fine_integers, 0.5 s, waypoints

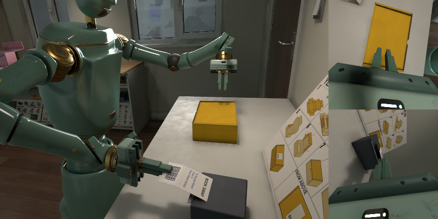R 543 -451 103, 99 -10 -7, 6 -1 100, 0. L 656 74 153, 0 -58 -81, -100 0 0, 12. Base. Camera 673 -885 440, -26 89 -37, 96 26 -6
54252,-45117,10342,13080,11784,11077,22,65586,7450,15289,18616,-18682,6004,1155,0,0,0

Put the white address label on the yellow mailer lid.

55231,-26132,13344,12813,12178,11396,0,65560,7445,15316,18621,-18689,6012,1155,7,-6,-2
